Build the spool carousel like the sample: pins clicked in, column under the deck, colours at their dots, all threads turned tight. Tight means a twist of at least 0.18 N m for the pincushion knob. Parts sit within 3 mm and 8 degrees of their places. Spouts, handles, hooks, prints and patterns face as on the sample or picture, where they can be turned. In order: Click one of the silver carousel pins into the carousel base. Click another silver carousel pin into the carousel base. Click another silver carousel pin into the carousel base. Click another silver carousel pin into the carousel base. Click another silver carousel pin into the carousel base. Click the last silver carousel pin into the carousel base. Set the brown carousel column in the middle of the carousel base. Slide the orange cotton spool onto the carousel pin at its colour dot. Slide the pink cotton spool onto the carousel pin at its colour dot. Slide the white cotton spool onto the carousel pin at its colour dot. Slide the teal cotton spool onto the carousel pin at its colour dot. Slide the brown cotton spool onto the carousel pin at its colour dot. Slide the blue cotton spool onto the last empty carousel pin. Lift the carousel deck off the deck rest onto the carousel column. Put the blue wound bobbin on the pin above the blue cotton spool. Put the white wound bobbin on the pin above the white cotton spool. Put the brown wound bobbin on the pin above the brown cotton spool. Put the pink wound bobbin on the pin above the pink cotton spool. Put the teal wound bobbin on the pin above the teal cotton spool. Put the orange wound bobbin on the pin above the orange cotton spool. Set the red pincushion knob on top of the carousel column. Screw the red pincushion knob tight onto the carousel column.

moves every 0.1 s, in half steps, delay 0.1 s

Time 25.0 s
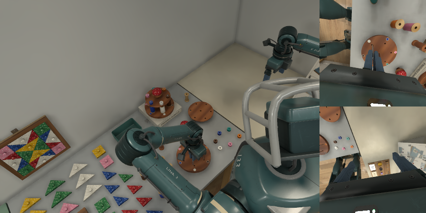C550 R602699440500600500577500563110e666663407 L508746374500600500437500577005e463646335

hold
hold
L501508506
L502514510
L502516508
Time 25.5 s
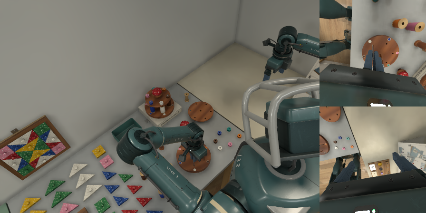C550 R601699440500600500577500563110e666663407 L508749374500600500437500577005e463647336

L501516504
L502520501
L500522500
L500524500
L500524500
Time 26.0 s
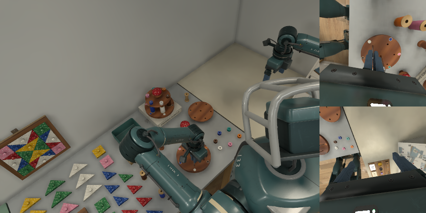C550 R602699440500600500577500563110e666663407 L509753375500600500437500577005e464650339

L500518500
hold
L498516499
hold
L498514499
L498508499
L498502499500500500517
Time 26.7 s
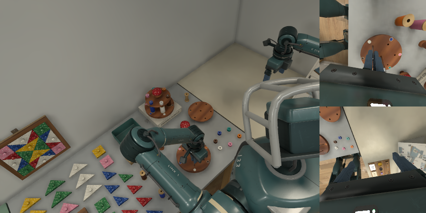C550 R602699440500600500577500563110e666663407 L509754376500600500437500577005e464651340

hold
hold
hold
L500494500
L500474502
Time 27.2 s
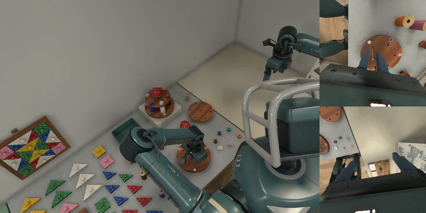C550 R602699440500600500577500563110e666663407 L509754375500600500437500577022e464651340

L497452505
L478438512
L451436519
L421456530e472490455
L403480539
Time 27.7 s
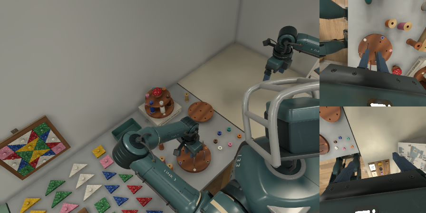C550 R602699440500600500577500563110e666663407 L502741379500600500437500577022e460646333

L393496542
L391500542499500502500
L393502542
L395500541
L393502542
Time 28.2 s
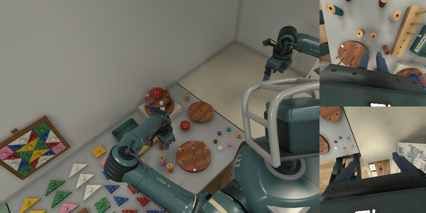C550 R601699440500600500577500563110e666663407 L474740390500600500437500577022e453651326

L393502542
L395506541
L401508540e505534528
L425516529
L452518521500500502500
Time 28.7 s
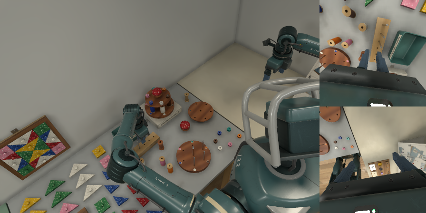C550 R601699440500600500577500563110e666663407 L447741401500600500437500577022e452661329

L478514510
hold
hold
hold
L500512502
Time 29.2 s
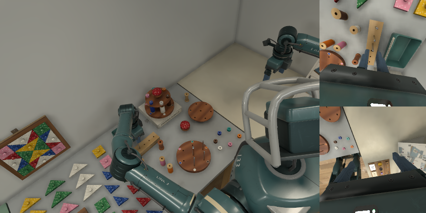C550 R602699440500600500577500563110e666663407 L442743403500600500437500578022e452665332

L500526502
L500540500
L500542500
L500536500
L500524500
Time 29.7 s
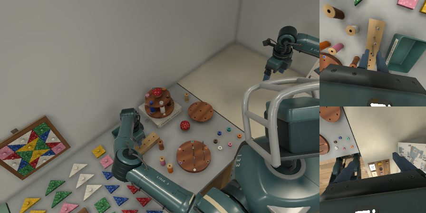C550 R601699440500600500577500563110e666663407 L443751403500600500437500577022e453669333

L500512500
hold
hold
L500500500500500500478
hold
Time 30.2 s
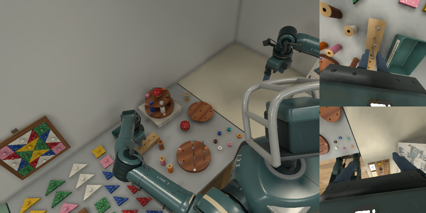C550 R601699440500600500577500563110e666663407 L442754403500600500437500577022e453671334

hold
hold
hold
hold
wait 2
L500482500
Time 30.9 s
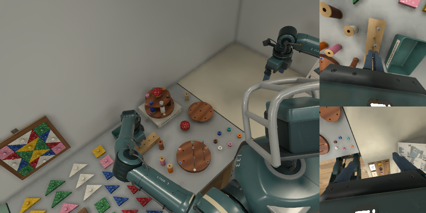C550 R601699440500600500577500563110e666663407 L442754403500600500437500577005e453671334

L500462500
L500446500
L508444500
L537444501
L570452501
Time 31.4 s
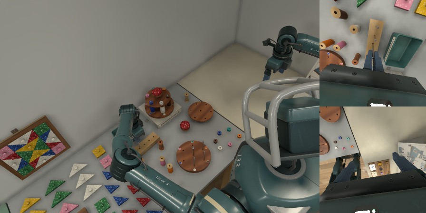C550 R601699440500600500577500563110e666663407 L444742403500600500437499577005e452665332

L593468501e516456504
L603484501e519464510
L607494500e523472517
L607498500e524478521
L609500499e529478526
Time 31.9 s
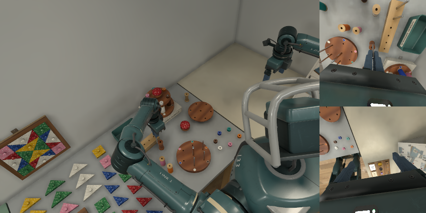C550 R601699440500600500577500563110e666663407 L470736402499600500437500578005e456655333

L610500501
L610504501500500498500
L608510501
L599528500
L584544499
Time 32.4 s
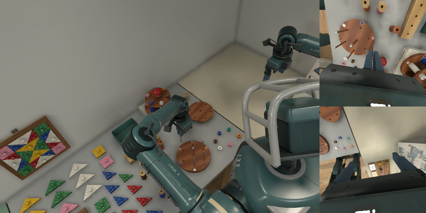C550 R601699440500600500577500563110e666663407 L498738402500600499437500577005e465651342

L554548501
L525542500
L506524500
L502508500502500500500
L500500500
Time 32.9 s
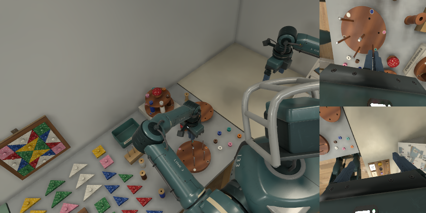C550 R601699440500600500577500563110e666663407 L508748402500600499437501577005e471656349

hold
L500500502
L503506505
L508512508
L506516507e511506510
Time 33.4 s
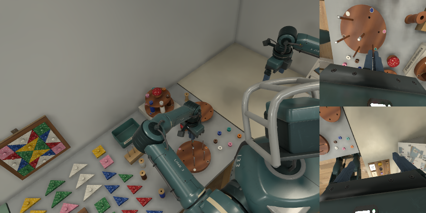C550 R601699440500600500577500563110e666663407 L509748403500600500437500577005e472656349

L503516503
L500518502
L500522500
L500524498
L500526498
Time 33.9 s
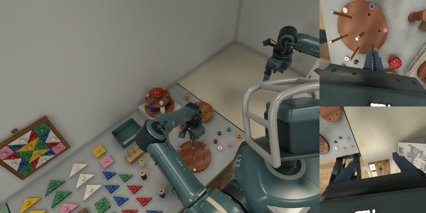C550 R602699440500600500577500563110e666663407 L510752404500600500437500577005e473658351

L500522498
hold
L498518499
hold
L498514499
L498508499
L498502499500500500517
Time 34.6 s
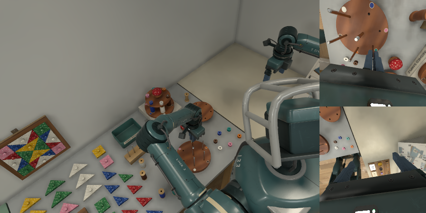C550 R602699440500600500577500563110e666663407 L510754404500600500437500577005e473659351

hold
hold
hold
L502496500
L500478502
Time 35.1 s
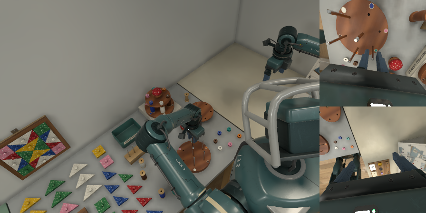C550 R602699440500600500577500563110e666663407 L509754403500600500436500577022e473659351

L499458502
L482440501
L462436495
L433452494
L411478492498500500500
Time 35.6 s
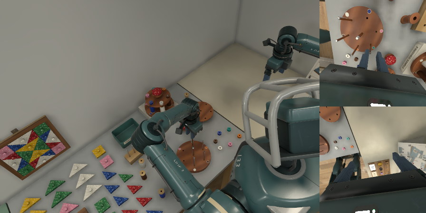C550 R602699440500600500577500563110e666663407 L506742403500600500437500577022e470653347

L397494491e459502461
L394500490
L396500489
L398502489
L396500489
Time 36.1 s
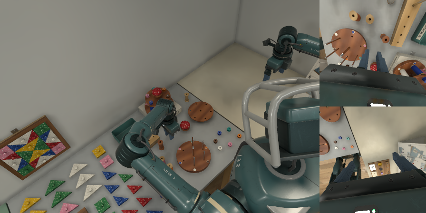C550 R602699440500600500577500563110e666663407 L483739402500600500437500577022e459654336

L396500489
L397502491
L399502491498500500500
L401504490
L409510490e490520494
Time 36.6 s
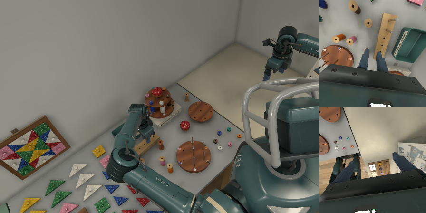C550 R601699440500600500577500563110e666663407 L452740399501600500437501577022e452660328

L432516493
L458518496
L481512499
hold
hold
